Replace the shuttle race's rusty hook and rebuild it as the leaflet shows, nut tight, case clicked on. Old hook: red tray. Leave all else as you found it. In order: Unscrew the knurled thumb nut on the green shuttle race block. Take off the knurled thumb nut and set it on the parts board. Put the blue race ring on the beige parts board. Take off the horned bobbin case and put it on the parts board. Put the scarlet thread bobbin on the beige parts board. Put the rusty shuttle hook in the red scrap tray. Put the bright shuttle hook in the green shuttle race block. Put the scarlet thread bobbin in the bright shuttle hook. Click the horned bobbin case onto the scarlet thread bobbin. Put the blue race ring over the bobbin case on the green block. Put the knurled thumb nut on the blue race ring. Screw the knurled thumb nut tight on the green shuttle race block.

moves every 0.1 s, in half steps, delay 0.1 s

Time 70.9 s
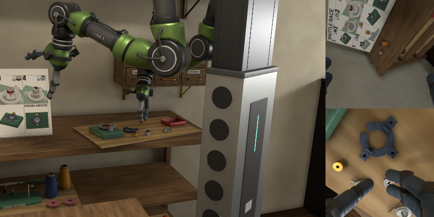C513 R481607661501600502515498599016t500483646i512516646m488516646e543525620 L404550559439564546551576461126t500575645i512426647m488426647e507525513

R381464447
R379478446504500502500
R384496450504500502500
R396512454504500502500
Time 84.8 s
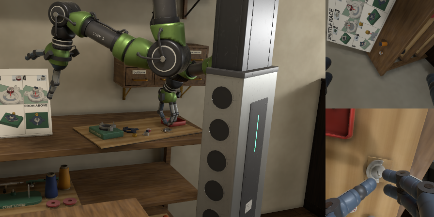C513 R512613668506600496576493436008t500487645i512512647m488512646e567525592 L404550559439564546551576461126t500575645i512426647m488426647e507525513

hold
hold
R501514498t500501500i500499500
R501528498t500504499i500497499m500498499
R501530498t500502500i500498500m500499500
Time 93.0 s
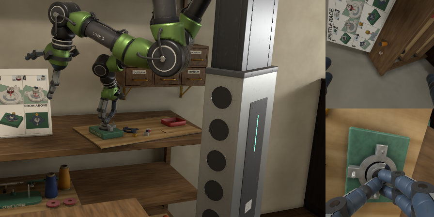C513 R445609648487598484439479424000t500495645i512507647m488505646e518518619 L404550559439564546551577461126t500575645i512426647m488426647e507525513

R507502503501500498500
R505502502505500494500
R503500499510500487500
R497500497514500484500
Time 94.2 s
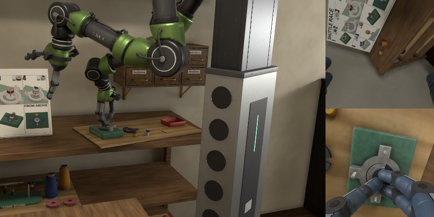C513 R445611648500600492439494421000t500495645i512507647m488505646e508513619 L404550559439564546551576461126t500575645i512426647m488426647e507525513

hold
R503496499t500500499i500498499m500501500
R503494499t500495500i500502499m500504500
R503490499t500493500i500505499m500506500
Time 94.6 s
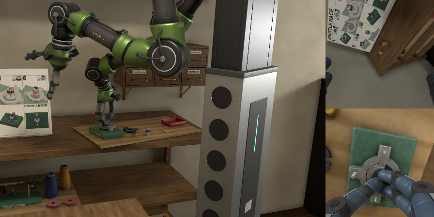C513 R445611648499600492439494421000t500495645i512507647m488505646e508513619 L404550559439564546551576461126t500575645i512426647m488426647e507525513

R503482499t500493501i500506500
R503476499m500504500
R503480499i500502500
hold
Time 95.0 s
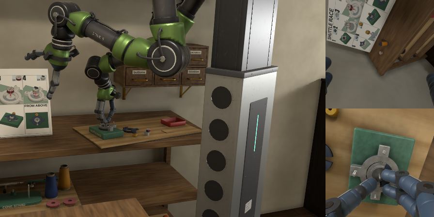C513 R445608648499600492439494421007t500487646i512512647m488511646e510514619 L404550559439564546551576461126t500575645i512426647m488426647e507525513

hold
hold
R519482506505514502500t500496499i500504500m500504500
R543468512508532506500t500493499i500507500m500507500
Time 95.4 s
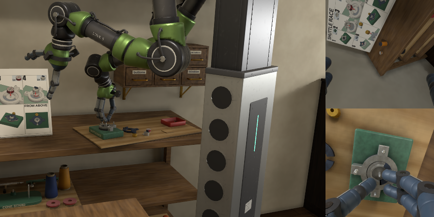C513 R445607648499600492439494421008t500486646i512512646m488512646e511515619 L404550559439564546551576461126t500575645i512426647m488426647e507525513

R576462525509550504500t500494500
R605470534506560501500
R624486542503566497500
R631504545502570496500
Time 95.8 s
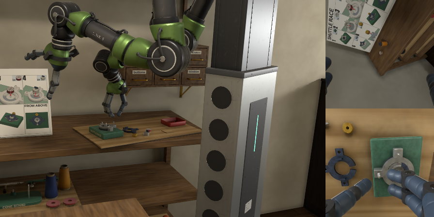C513 R456602652496600498421496439021t500480646i512518646m488518646e522520618 L404550559439564546551577461126t500575645i512426647m488426647e507525513

R629522544502570496500
R625536543500570496500
R614548538501570494500
R601552534501568494500
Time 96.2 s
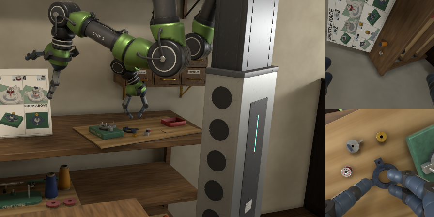C513 R477605660497600499403497475021t500480646i512519646m488519646e534524618 L404550559439564546551576461126t500575645i512426647m488426647e507525513

R581552525500560496500
R560548518502550496500
R535532511501532498500
hold
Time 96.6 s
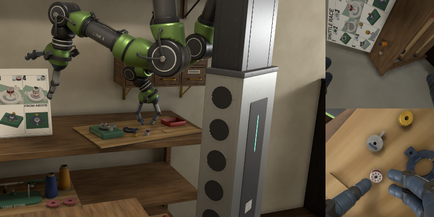C513 R490614664500600500400500508021t500480646i512519646m488519646e538525620 L404550559439564546551576461126t500575645i512426647m488426647e507525513

R506504501500506500500
R503500499
hold
hold
R500510500
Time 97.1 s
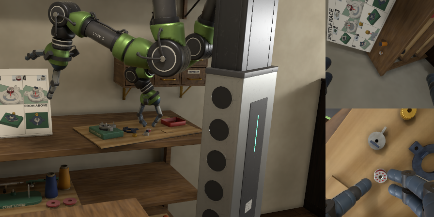C513 R491615665500600500401500513021t500480646i512519646m488519646e538524621 L404550559439564546551576461126t500575645i512426647m488426647e507525513

R500520500
R500522500
R500518500
hold
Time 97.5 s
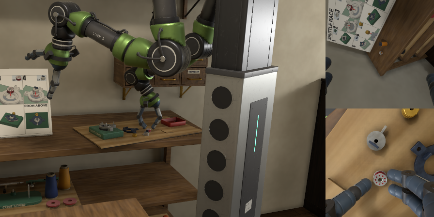C513 R491618665500600500401500512021t500480646i512519646m488519646e536524622 L404550559439564546551576461126t500575645i512426647m488426647e507525513

hold
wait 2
Rt500505500i500495500m500496500
hold
Rt500505500
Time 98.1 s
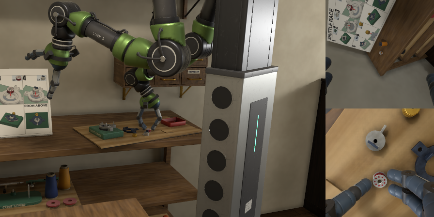C513 R491619665500600500401500513020t500481646i512518646m488518646e536524622 L404550559439564546551576461126t500575645i512426647m488426647e507525513

Rt500505500i500495500m500496500
Rt500505500i500495500m500496500
Rt500505500i500495500m500496500
Ri500495500m500496500
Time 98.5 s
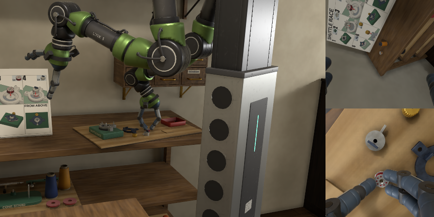C513 R491619665500600500401500512008t500487646i512512647m488513646e536524622 L404550559439564546551576461126t500575645i512426647m488426647e507525513

Rt500500499i500495500m500496501
Ri500499499m500495500
Rt500504498i500497498m500499499
Rt500508498i500495498m500497498
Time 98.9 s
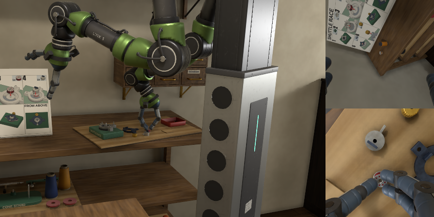C513 R491619665500600500401500512004t500488645i512509647m488509647e536524622 L404550559439564546551576461126t500575645i512426647m488426647e507525513

Rt500511496i500493497m500495497
hold
R500500500
R500496500
R500494500
R501490498
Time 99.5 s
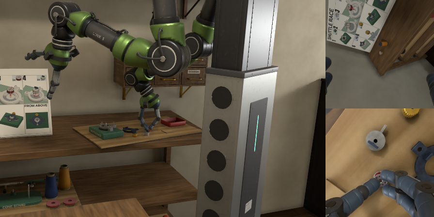C513 R491619665500600500401500512001t500491645i512509647m488510646e536524622 L404550559439564546551576461126t500575645i512426647m488426647e507525513

R503486499
R503486499
hold
hold
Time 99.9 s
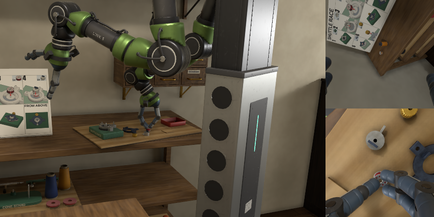C513 R491617665500600500401500513001t500491645i512509647m488510646e537524621 L404550559439564546551576461126t500575645i512426647m488426647e507525513

hold
hold
R488480492501518507500
R472460485504538515500
R444440473508558526500
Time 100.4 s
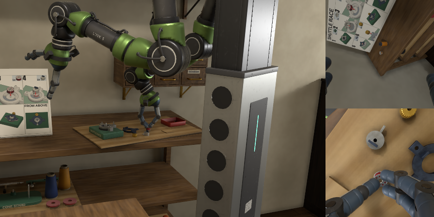C513 R490616665499600500401499514001t500491645i512509647m488510646e537524621 L404550559439564546551576461126t500575645i512426647m488426647e507525513

R421430465511570529500
R401432456511576525500
R388442452508580517500
R376456449497582503500
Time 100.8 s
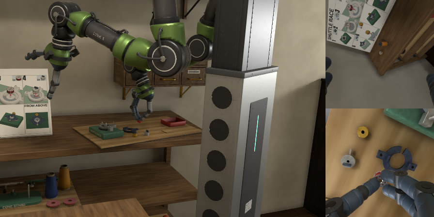C513 R479606660487599509413484547001t500491645i512509647m488510646e540525618 L404550559439564546551577461126t500575645i512426647m488426647e507525513

R371468451484582491500
R376486454474582484500
R387500458471580482500
R413514465475572487500
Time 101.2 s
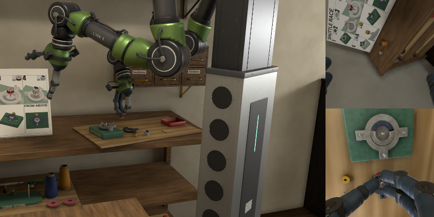C513 R459600652493599510443488581001t500491645i512509647m488510646e526521623 L404550559439564546551576461126t500575645i512426647m488426647e507525513

R435520473485560493500
R464518482494538499500
R484510491497520501500
hold
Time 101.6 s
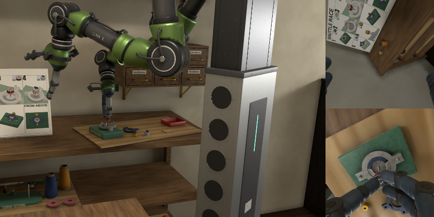C513 R446603647501600500475500597001t500491645i512509646m488510646e513514629 L404550559439564546551576461126t500575645i512426647m488426647e507525513

hold
hold
hold
hold
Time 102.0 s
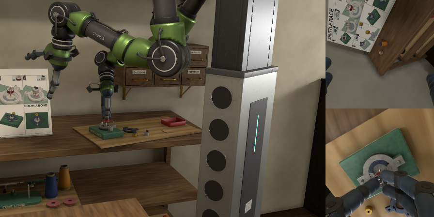C513 R446604647501600500478500598001t500491645i512509646m488510646e512513629 L404550559439564546551577461126t500575645i512426647m488426647e507525513

R499502497
R497506497
R497508497501500503500
R498508499
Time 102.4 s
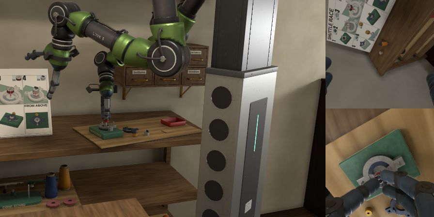C513 R445605647501600500478500598001t500491645i512509646m488510646e512513629 L404550559439564546551576461126t500575645i512426647m488426647e507525513

R501508498
R503508499500500500500
hold
hold
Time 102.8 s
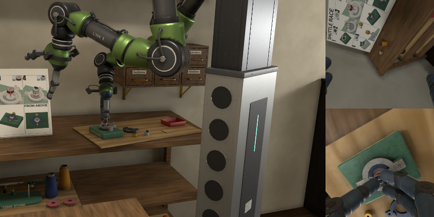C513 R445606647500600500478500598001t500491645i512509646m488510646e511513629 L404550559439564546551577461126t500575645i512426647m488426647e507525513

hold
hold
R502504501
R502502501
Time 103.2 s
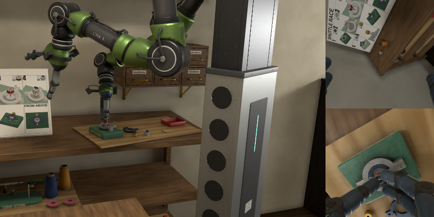C513 R445606647500600500478500598001t500491645i512509646m488510646e511512630 L404550559439564546551577461126t500575645i512426647m488426647e507525513

hold
R501502498
R503502497
R506502496
hold
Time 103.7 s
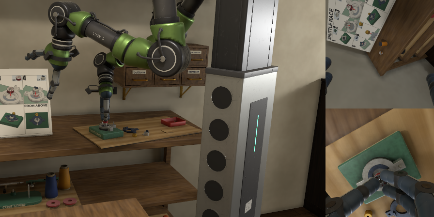C513 R444606647500600500478500598001t500491645i512509646m488510646e510512630 L404550559439564546551576461126t500575645i512426647m488426647e507525513

R509502500
R506502501
R505502502
R503502503
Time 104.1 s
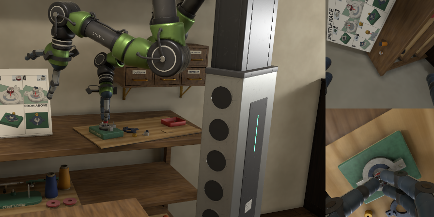C513 R445606647500600500478500598001t500491645i512509646m488510646e511513629 L404550559439564546551576461126t500575645i512426647m488426647e507525513

R501502503
R500502500
R503504499
R503504497
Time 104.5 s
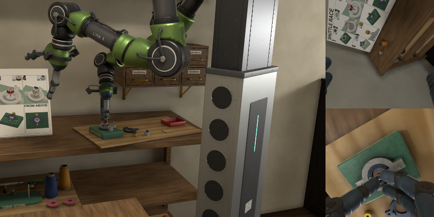C513 R445606647500600500478500598001t500491645i512509646m488510646e510512630 L404550559439564546551577461126t500575645i512426647m488426647e507525513

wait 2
R502502501
hold
R500502500
R500502496
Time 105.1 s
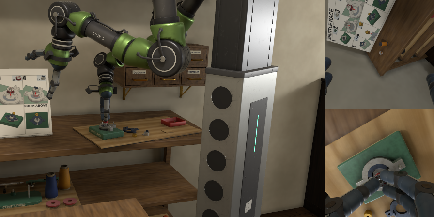C513 R445606647500600500478500598001t500491645i512509646m488510646e510512630 L404550559439564546551577461126t500575645i512426647m488426647e507525513

R502502495
R505502494
R511502496
R511502500
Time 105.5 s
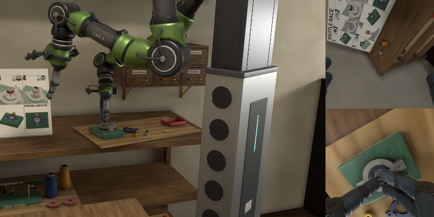C513 R444606646500600500478500598001t500491645i512509646m488511646e510512629 L404550559439564546551576461126t500575645i512426647m488426647e507525513

R509502504
R506502507
R500502504
R497500503
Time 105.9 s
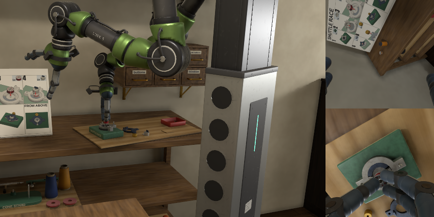C513 R445606647500600500478500598001t500491645i512509646m488510646e511513629 L404550559439564546551577461126t500575645i512426647m488426647e507525513

R499500497
R502500496
hold
hold
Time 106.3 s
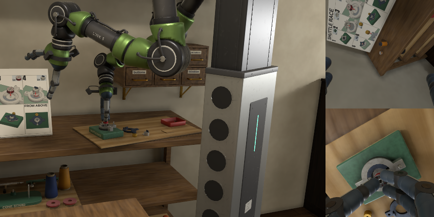C513 R445606647500600500478500598001t500491645i512509646m488510646e510512630 L404550559439564546551576461126t500575645i512426647m488426647e507525513

hold
hold
hold
hold
R503506499
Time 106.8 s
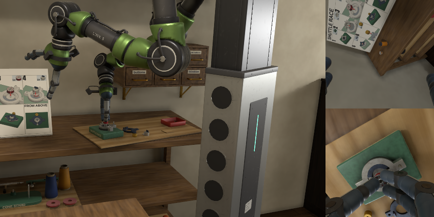C513 R445606647500600500478500598001t500491645i512509646m488510646e510512630 L404550559439564546551576461126t500575645i512426647m488426647e507525513

R503512499
R503516499
R501514498
R501510498
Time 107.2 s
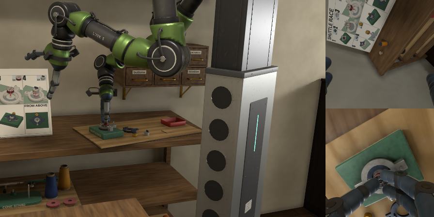C513 R445609647500600500478500598001t500491645i512509646m488510646e509511630 L404550559439564546551576461126t500575645i512426647m488426647e507525513

R503506499
hold
hold
R503500499
hold
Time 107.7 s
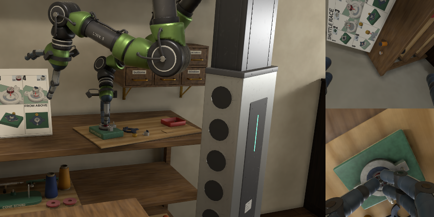C513 R445610647500600500478500598001t500491645i512509646m488510646e508510631 L404550559439564546551576461126t500575645i512426647m488426647e507525513

hold
hold
R503498499t500507497i500494498m500495498
R503496499t500499499i500501499m500501499
R503494499t500491501i500508500m500507500
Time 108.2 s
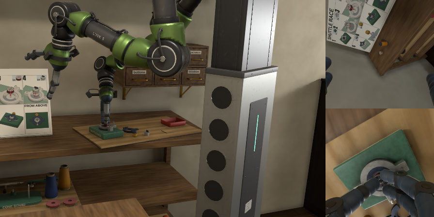C513 R445610647500600500478500598001t500491645i512509646m488510646e508510631 L404550559439564546551576461126t500575645i512426647m488426647e507525513

R501492498t500488501i500511500m500509500
R501486498t500488501m500509501
R504478500t500494500
R523466502500506500500
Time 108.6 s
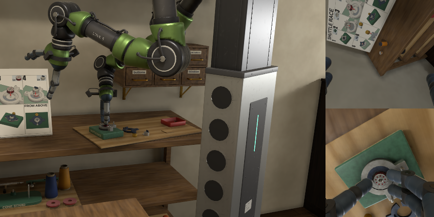C513 R445608647500600500478500598022t500480645i512519646m488519646e509511630 L404550559439564546551576461126t500575645i512426647m488426647e507525513

R548458506500510500500m500501500
R589464507500516500500
R625476510500520500500
R648500511500522500500
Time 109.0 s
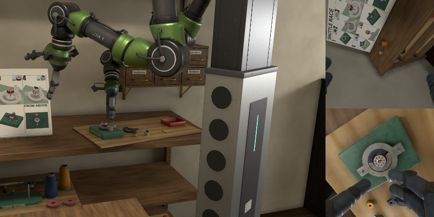C513 R453603648500600500484500599024t500479645i512520646m488520646e519517627 L404550559439564546551576461126t500575645i512426647m488426647e507525513

R654520514500524500500
R643540513500524500500
R625552510501524498500
R598556506501520498500
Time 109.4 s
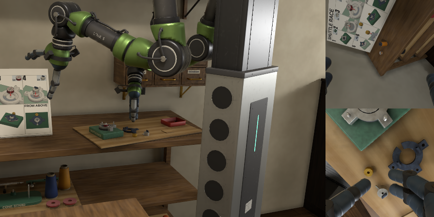C513 R477606650499600500497500600024t500479645i512520646m488520646e541525619 L404550559439564546551577461126t500575645i512426647m488426647e507525513

R573552504501518498500
R545534503
hold
hold
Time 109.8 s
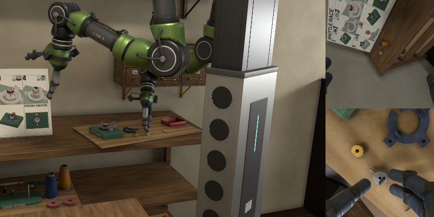C513 R488614651500600500506500600024t500479645i512520646m488520646e548527614 L404550559439564546551576461126t500575645i512426647m488426647e507525513

hold
R501500498
hold
R501506498500494500500
R501516498500486500500
R503520499500482500500
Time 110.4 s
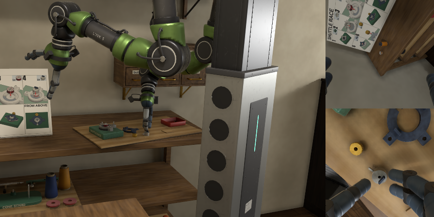C513 R489615651500600500505500600024t500479645i512520646m488520646e549527614 L404550559439564546551576461126t500575645i512426647m488426647e507525513

R503520499
R503514499
hold
hold
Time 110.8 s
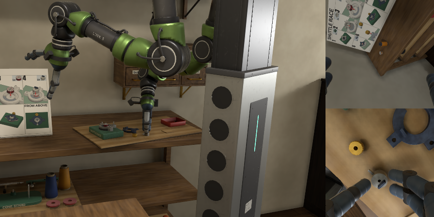C513 R489618651500600500498500600024t500479645i512520646m488520646e547526616 L404550559439564546551576461126t500575645i512426647m488426647e507525513

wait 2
Rt500504500i500495500m500495500
hold
Rt500504500
Rt500504500i500495500m500495500
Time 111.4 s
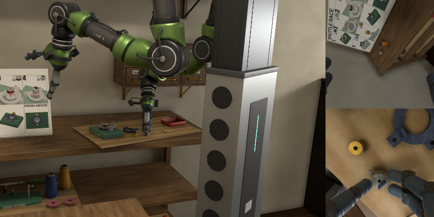C513 R489618651500600500498500600019t500482645i512517647m488517647e547526616 L404550559439564546551576461126t500575645i512426647m488426647e507525513

R501498498t500504500i500495500m500495500
Rt500504500i500495500m500495500
Rt500504500i500495500m500495500
Rt500504500i500495500m500495500
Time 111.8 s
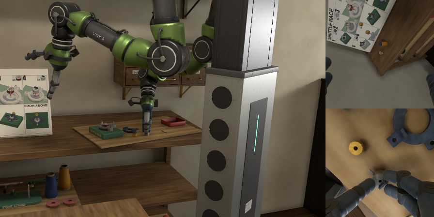C513 R489618651500600500498500600009t500486645i512512647m488512647e547526616 L404550559439564546551576461126t500575645i512426647m488426647e507525513

Rt500504500i500495500m500500499
Rt500504500i500500499m500501499
Rt500503498i500497498m500496498
Rt500506497i500494497m500493498
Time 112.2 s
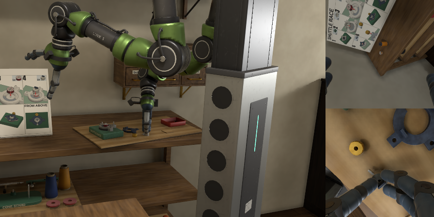C513 R489618651500600500498500600005t500488646i512510648m488511647e547526616 L404550559439564546551576461126t500575645i512426647m488426647e507525513

Rt500508495i500490496m500490497
R503498499t500509496
R503496499
R501494498
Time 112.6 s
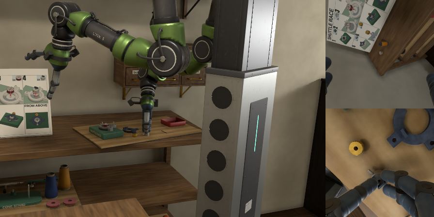C513 R489618651500600500498500600005t500488645i512510647m488511647e547526616 L404550559439564546551576461126t500575645i512426647m488426647e507525513

R501490498
R501486498
R502486501
hold
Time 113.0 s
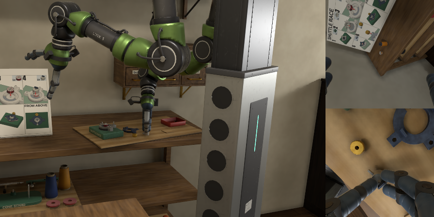C513 R489617651500600500498500600005t500488645i512510647m488511647e547526615 L404550559439564546551576461126t500575645i512426647m488426647e507525513

hold
R501498498
R501498498
hold
R498496499
R481480498
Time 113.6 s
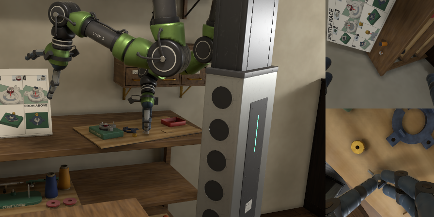C513 R489616651500600500498500600005t500488645i512510647m488511647e547526615 L404550559439564546551576461126t500575645i512426647m488426647e507525513

R456462496500502500500
R422444494500504500500
R393434489499506502500
R370434488499506502500
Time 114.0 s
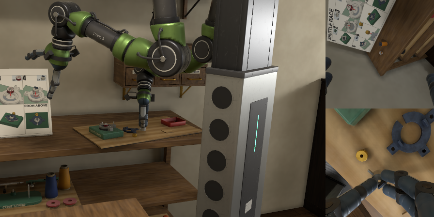C513 R483611650501600500499500600005t500488645i512510647m488511647e545526616 L404550559439564546551577461126t500575645i512426647m488426647e507525513

R362440486499506502500
R363458487500506500500
R371476489500506500500
R395498490
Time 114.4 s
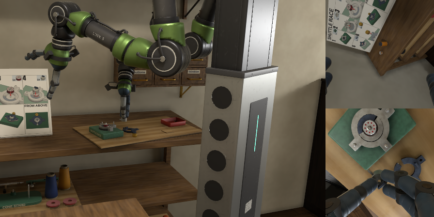C513 R461601649500600500502500600005t500488645i512510647m488511647e532523622 L404550559439564546551576461126t500575645i512426647m488426647e507525513

R423514492499504502500
R456516496
R479510497
hold
